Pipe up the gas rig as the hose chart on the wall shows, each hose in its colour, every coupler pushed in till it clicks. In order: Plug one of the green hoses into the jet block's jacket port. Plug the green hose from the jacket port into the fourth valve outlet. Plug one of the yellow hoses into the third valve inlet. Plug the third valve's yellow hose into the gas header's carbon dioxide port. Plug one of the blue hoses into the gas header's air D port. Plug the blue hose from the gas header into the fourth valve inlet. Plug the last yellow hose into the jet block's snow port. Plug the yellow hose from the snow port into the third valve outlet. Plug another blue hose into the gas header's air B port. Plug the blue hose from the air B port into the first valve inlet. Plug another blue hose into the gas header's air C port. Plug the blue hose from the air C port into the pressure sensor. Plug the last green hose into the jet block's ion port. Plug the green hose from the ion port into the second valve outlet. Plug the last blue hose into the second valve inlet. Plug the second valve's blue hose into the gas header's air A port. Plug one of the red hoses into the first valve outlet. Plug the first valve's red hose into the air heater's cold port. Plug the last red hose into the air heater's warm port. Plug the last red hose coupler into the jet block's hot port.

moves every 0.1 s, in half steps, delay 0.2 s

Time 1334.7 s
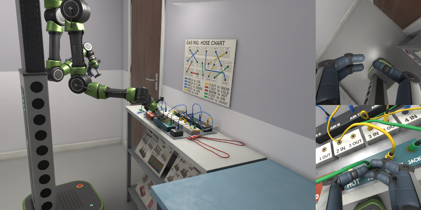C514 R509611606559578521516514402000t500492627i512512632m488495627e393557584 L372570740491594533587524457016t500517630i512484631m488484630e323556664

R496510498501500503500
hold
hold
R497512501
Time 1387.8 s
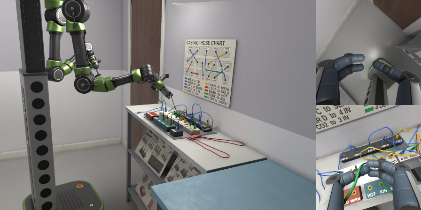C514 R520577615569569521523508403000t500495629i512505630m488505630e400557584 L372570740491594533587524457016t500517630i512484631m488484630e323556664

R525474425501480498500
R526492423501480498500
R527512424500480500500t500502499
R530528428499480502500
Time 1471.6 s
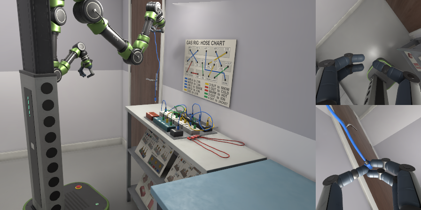C514 R491479715474548584407463493000t500491629i512512631m488503629e459522639 L357570737485594531593524474016t500517630i512484631m488484630e324556654

hold
hold
hold
Rt500502499i500491494m500501500
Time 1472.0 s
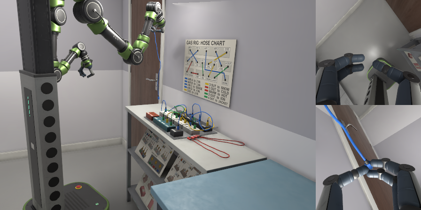C514 R491479715474548584407463492000t500492629i512512632m488503628e459522639 L357570737485594531593524474016t500517630i512484631m488484630e324556654

hold
hold
hold
hold
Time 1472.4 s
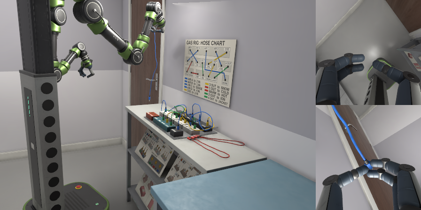C514 R491479715474548584407463492000t500491629i512512631m488503628e459522639 L357570737485594531593524474016t500517630i512484631m488484630e324556654

hold
hold
hold
hold
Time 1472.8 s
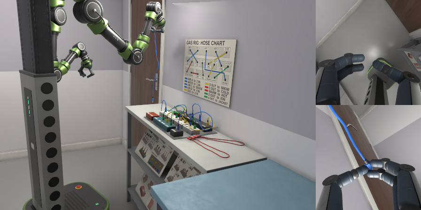C514 R491479715474548584407463492000t500491629i512512631m488503628e459522639 L357570737485594531593524474016t500517630i512484631m488484630e324556654

hold
hold
hold
hold
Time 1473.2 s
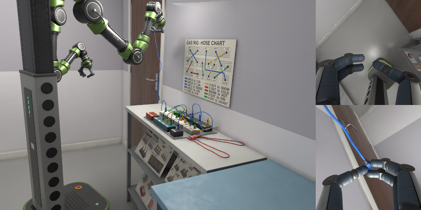C514 R491479715474548584407463492000t500491629i512512631m488503628e459522639 L357570737485594531593524474016t500517630i512484631m488484630e324556654

hold
hold
hold
hold
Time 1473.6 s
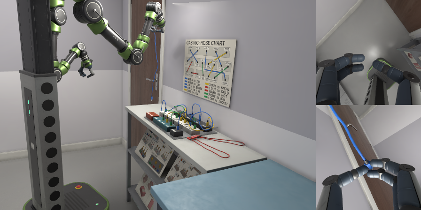C514 R491479715474548584407463492000t500491629i512512631m488503628e459522639 L357570737485594531593524474016t500517630i512484631m488484630e324556654

hold
hold
hold
hold
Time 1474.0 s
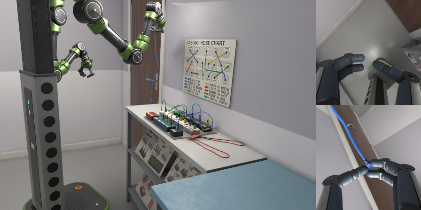C514 R491479715474548584407463492000t500491629i512512631m488503628e459522639 L357570737485594531593524474016t500517630i512484631m488484630e324556654

hold
hold
hold
hold
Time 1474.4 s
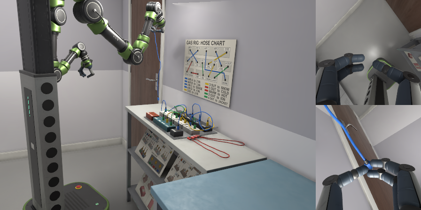C514 R491479715474548584407463492000t500491629i512512631m488503628e459522639 L357570737485594531593524474016t500517630i512484631m488484630e324556654

hold
hold
hold
hold
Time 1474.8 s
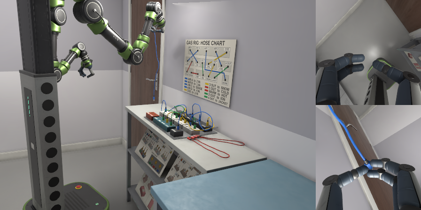C514 R491479715474548584407463492000t500491629i512512631m488503628e459522639 L357570737485594531593524474016t500517630i512484631m488484630e324556654

hold
hold
R498508517501502503500
R500522536502504505500
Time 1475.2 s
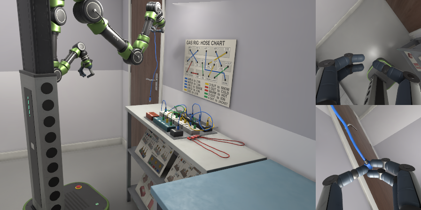C514 R491479715474548584407463492000t500491629i512512631m488503628e459522639 L357570737485594531593524474016t500517630i512484631m488484630e324556654

R499544555504506509500
R500564561505508512500
R501584550507510517500
R506598532510514521500
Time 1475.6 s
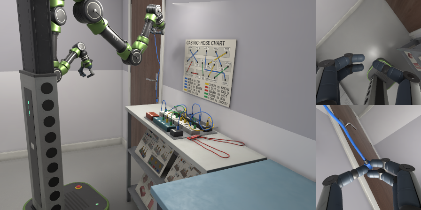C514 R491483721474546585408460494000t500491629i512512631m488503628e457523640 L357570737485594531593524474016t500517630i512484631m488484630e324556654

R511600505515520532500m500499500
R517596484519526541500m500500501
R521584468522530549500
R521574463523534552500i500493496
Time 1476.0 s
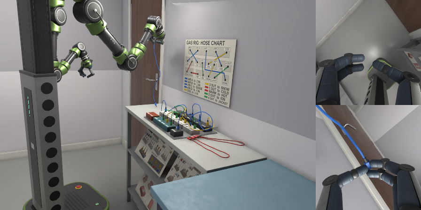C514 R492499727476538589414448499000t500491629i512511630m488503628e451531636 L357570737485594531593524474016t500517630i512484631m488484630e324556654

R522564462522534554500
R520556461522534554500
R521550459522534554500
R519548458520536553500
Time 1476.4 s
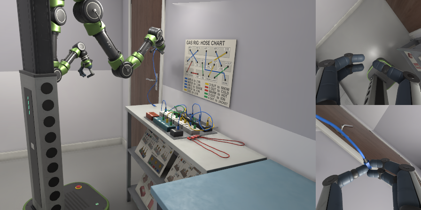C514 R497512721487518597437423505000t500490630i512511630m488503629e443542622 L357570737485594531593524474016t500517630i512484631m488484630e324556654

R518546455520536553500
R518546455520536553500
R517544453522536554500
R516544452522536554500
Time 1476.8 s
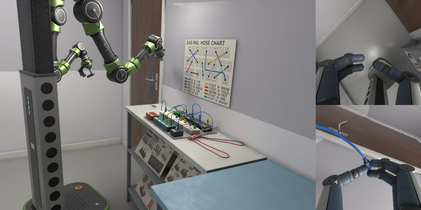C514 R500520714504505600464407506000t500490630i512511630m488503629e437548614 L357570737485594531593524474016t500517630i512484631m488484630e324556654

R515542449522536554500
R514542451521536551500
R515540449521536551500
R515542449520536553500
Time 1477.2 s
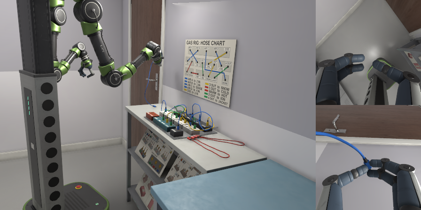C514 R503526707521497598491400499000t500490630i512511630m488503629e431552608 L357570737485594531593524474016t500517630i512484631m488484630e324557654

R514540446522536554500
R512540446522536554500
R512540446523536552500
R510540445521536551500
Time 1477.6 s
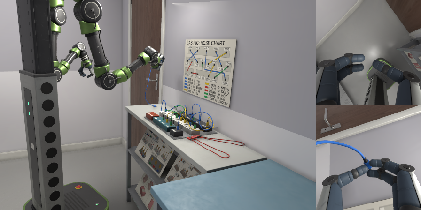C514 R506533699542496591519403486000t500490630i512511630m488503629e424555601 L357570737485594531593524474016t500517630i512484631m488484630e324557654

R511538443521538551500
R511538443520538553500
R512540441522538554500
R513540439523536552500
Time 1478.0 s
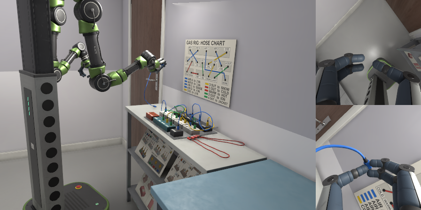C514 R509540689563502578544417466000t500490630i512511630m488503629e416557595 L357570737485594531593524474016t500517630i512484631m488484630e324557654

R511540438523536552500
R512540437523536552500
R510542436523536552500
R509546433523538552500
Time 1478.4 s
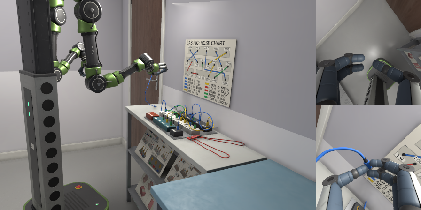C514 R512546680574512566556435449000t500490630i512511630m488503629e412557592 L357570737485594531593524474016t500517630i512484631m488484630e324557654

R510550429523538552500
R508554423523538552500
R508556419522536549500
R505560415523534548500
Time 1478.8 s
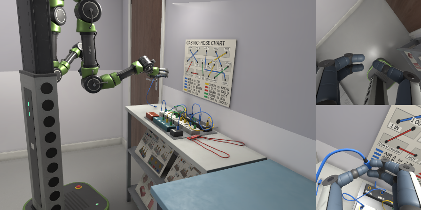C514 R514555669581529552559461430000t500490630i512511630m488503629e407558589 L357570737485594531593524474016t500517630i512484631m488484630e324557654

R503562414522532545500
R502564413520530540500
R499566414518526536500t500505498i500494497
R496568415516524531500
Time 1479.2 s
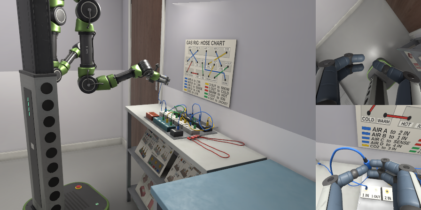C514 R515565655580545541552486415000t500490630i512511630m488503629e402557586 L357570737485594531593524474016t500517630i512484631m488484630e324557654

R495570417515522528500
R494572419513520527500
R497578422513520527500
R498582429514520525500
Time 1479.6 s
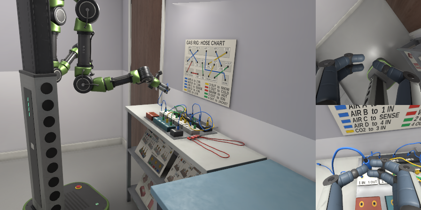C514 R515577641576555535541503409000t500491630i512511631m488503629e397557586 L357570737485594531593524474016t500517630i512484631m488484630e324557654

R501590440514520525500
R504592453514520525500
R507584468511516522500
R507566481509512518500
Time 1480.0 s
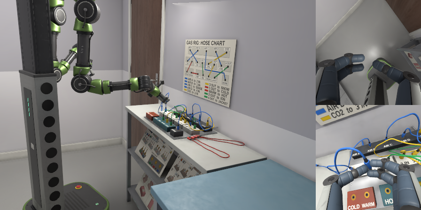C514 R515591630570563532529515406000t500491630i512511631m488503629e395557587 L357570737485594531593524474016t500517630i512484631m488484630e324557654

R504542493504508509500
hold
hold
hold
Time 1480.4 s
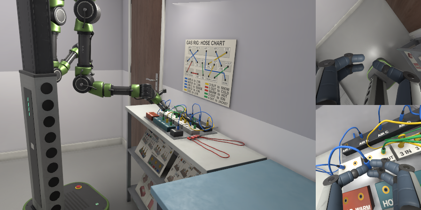C514 R516602627567568531521522405000t500491630i512511631m488503629e397557587 L357570737485594531593524474016t500517630i512484631m488484630e324557654

hold
R513504502501498494500
R528510507503498486500
R539518511505498478500
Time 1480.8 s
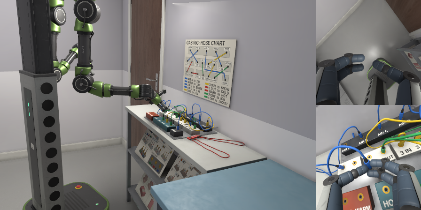C514 R516602627567568530521522405000t500491630i512511631m488503629e397557587 L357570737485594531593524474016t500517630i512484631m488484630e324557654

R540520514506496474500
R534522513505496473500
R524522510505496473500
R514518507
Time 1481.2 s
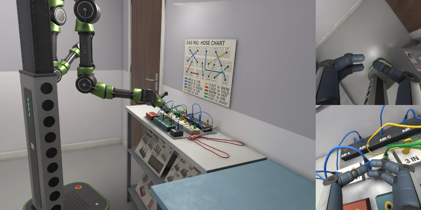C514 R523605629574558534526522406000t500491630i512511631m488503629e402557587 L357570737485594531593524474016t500517630i512484631m488484630e324557654

R506514505
R503510504502500496500
R501510503
R498510499499500502500
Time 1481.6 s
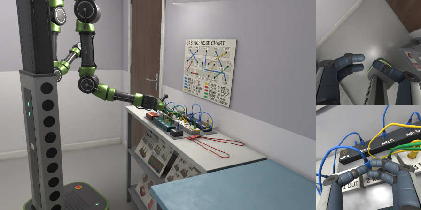C514 R525608630578551535528521406000t500491630i512511631m488503629e404558588 L357570737485594531593524474016t500517630i512484631m488484630e324557654

R495508497495500506500
R493508496492500512500t500505496m500499499
R493506496491500513500t500506495i500493496m500498499
R495504497495500511500t500507494i500492496
